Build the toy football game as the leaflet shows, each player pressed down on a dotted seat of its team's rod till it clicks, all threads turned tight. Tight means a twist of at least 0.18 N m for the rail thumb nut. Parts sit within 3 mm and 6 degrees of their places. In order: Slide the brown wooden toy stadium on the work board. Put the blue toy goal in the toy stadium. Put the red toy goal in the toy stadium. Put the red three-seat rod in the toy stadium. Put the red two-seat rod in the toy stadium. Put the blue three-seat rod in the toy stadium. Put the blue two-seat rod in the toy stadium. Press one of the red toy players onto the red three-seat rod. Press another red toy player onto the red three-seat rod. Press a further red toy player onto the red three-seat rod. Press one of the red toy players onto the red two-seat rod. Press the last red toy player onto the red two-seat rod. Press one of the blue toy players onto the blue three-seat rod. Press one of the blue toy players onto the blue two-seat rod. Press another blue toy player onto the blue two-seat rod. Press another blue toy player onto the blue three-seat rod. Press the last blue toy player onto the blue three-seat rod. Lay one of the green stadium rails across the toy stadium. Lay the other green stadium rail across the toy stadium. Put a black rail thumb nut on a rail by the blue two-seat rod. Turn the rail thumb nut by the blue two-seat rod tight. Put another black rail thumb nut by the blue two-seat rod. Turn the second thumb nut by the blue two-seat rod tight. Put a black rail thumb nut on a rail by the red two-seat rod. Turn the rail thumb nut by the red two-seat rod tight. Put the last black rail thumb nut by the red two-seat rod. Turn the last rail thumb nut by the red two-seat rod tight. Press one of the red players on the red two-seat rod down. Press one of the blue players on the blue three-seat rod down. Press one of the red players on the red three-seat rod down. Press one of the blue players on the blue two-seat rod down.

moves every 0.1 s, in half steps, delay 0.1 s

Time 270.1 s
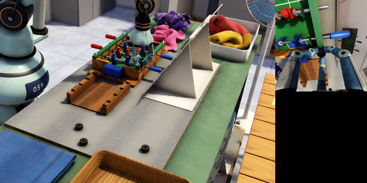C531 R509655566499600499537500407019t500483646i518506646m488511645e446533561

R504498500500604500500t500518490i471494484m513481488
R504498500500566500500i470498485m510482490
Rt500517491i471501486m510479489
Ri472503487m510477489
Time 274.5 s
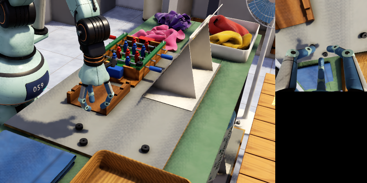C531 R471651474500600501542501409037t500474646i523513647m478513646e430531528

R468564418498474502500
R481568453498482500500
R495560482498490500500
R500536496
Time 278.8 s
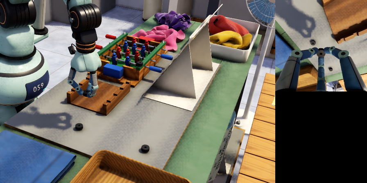C531 R465646491500600499597500525019t500483645i515508646m485509645e423524537

R497500596502398500500
R497500594500398500500
R497500592500398500500
R500500590502400500500
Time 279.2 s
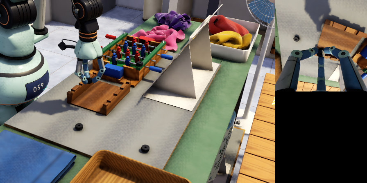C531 R464646512501600499552501586019t500483645i515508646m485509645e417519547

R498500590502400502500
R498500590502400502500
R497500592502400500500
R499500596502400500500
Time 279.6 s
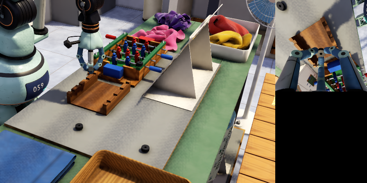C531 R463646531500600499478501598019t500483645i515508646m485509645e412517554

R499500596502400500500
R499502602502398500500
R498502608502398500500
R498500614502400500500
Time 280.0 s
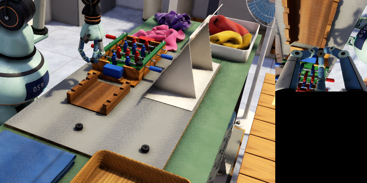C531 R463646553500600499417501556019t500483645i515508646m485509645e408515557

R498502620502402500500
R498506618502414500500
R498510612504426500500
R498518582504450500500
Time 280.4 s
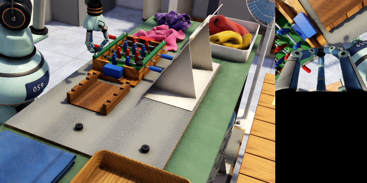C531 R462646578500600498400500490019t500483645i515508646m485509645e410515560

R498524550502472500500
R500518524
R501506508504498500500
hold
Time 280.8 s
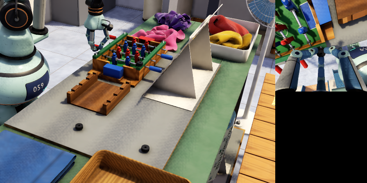C531 R462650588500600499404500471019t500483645i515508646m485509645e416517563

hold
R502504498
R504508496
R504510496
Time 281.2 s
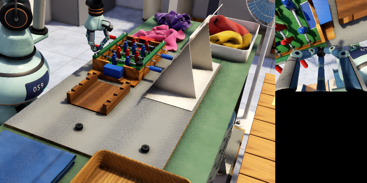C531 R462651588500600500404500471019t500483645i515508646m485509645e417517563

R502508498
R500508500498500500500i476485483m523486485
R500508500
R500506500
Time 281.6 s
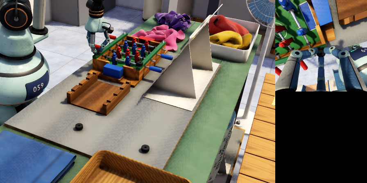C531 R463653587500600500404500471019t500482645i515508646m485509645e419518564

hold
hold
hold
R500502500
R500504500
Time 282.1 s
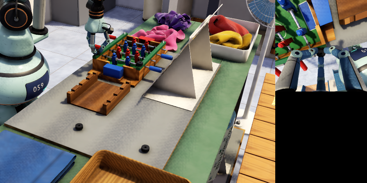C531 R463653587500600500404500471019t500483645i515508646m485508645e419518564

R500504500
R502504500500504500500
R502504500500522500500
R500502500500546500500
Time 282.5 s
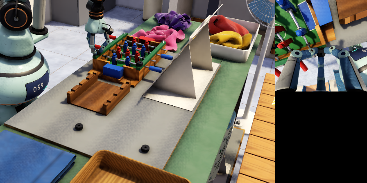C531 R463654587500600500403500474019t500483645i515508646m484508645e420518564

R500502500500578500500
R500504500500602500500
R500504500500614500500
R500502500502616500500
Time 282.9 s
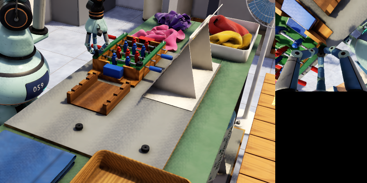C531 R463654587500600500406500535019t500483645i515508646m485508645e420518564

R502504500502616500500
R502504500500616500500
R500504500500618500500
R500504500500614500500m523488486
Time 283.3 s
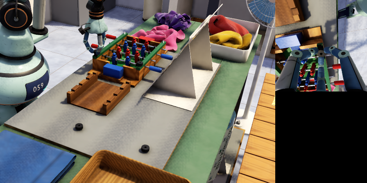C531 R463654587500600500465500594019t500483645i516507646m485508645e420518564

R500504500500616500500
R500504500502616500500
R500504500502618500500
R502504500500616500500
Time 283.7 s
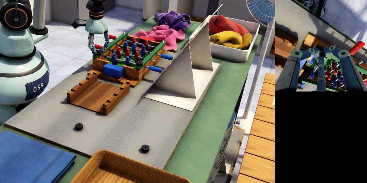C531 R463654587500600500549500587019t500483645i516507646m486509645e420518564

R502504502500616500500
R502504502500616500500
R502504500502616500500
R502504500502616498500
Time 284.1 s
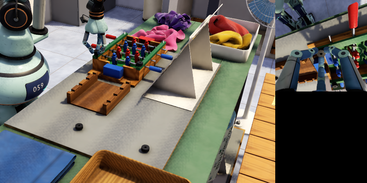C531 R463654587500600499598500520019t500482645i516507646m486509645e420518565

R502504500500616498500
R502502500500616500500
R502502500500616500500i474487483m521487486
R502504500500616500500
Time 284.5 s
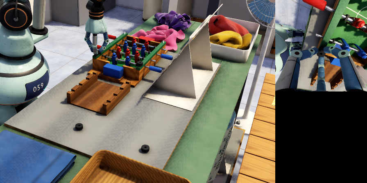C531 R463654587500600500579500439019t500482645i516507646m486509645e420518564

R502504500502616500500
R502502500502616498500
R502502500500616498500
R502504500500616500500
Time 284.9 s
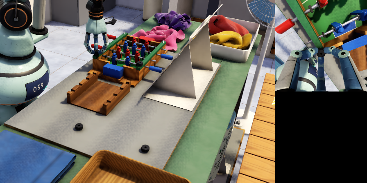C531 R463654587501600500506500400019t500482645i515508646m485508645e420518564

R502504500500616500500
R502502498500608500500
R502502498500570500500
hold
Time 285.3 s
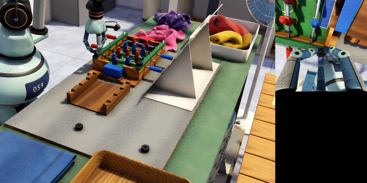C531 R463654587501600500433500426019t500483645i515508646m485508645e420518564

hold
hold
Rt500510495i487492493m512494494
R502502498500494500500t500501500i499500500m501500500
R502502498500474500500t500498500i502501500m498501500
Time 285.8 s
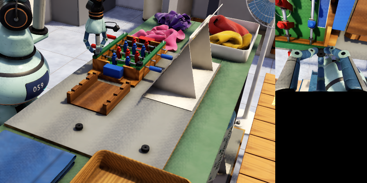C531 R463654587500600500430500429019t500482645i515508646m484508646e420518564

R500504500500452500500t500497500i503501500m498501500
R500504500500422500500
R500502500500398500500
R500500500498388500500i502501500m499501500
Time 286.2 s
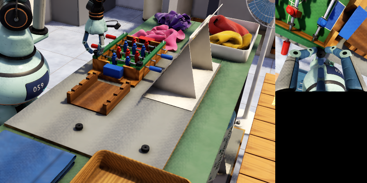C531 R463654587500600500468500405025t500479645i518509646m482510646e420518564

R500500500498384500500t500499500
R500500500500386500500
R500500500500386500500t500498500i501501500m499501500
R500500500500386500500t500498501m499501501
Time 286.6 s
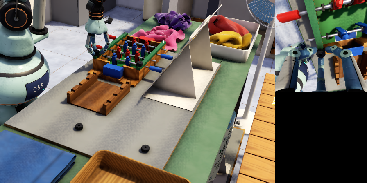C531 R463654587501600500559500420028t500478645i520511646m481510646e420518564

R500500500498384500500m499501501
R502500500498386500500i501501501
R500500500500386502500
R500500500500386502500i501501500
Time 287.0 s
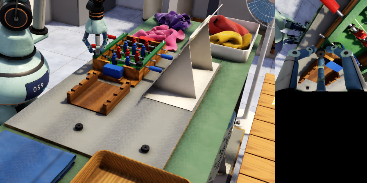C531 R463654587501600500598499483031t500476646i520511647m480511647e420518564

R500500500500386500500
R500500500498384500500
R500500500498386500500
R500500502500386500500
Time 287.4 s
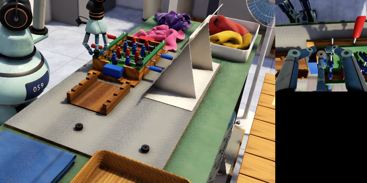C531 R463654587500600500577500564032t500476646i521512646m480511647e421519564

R500500500500386500500
R500500500500386500500
R500500500500386500500
R500500500498384500500
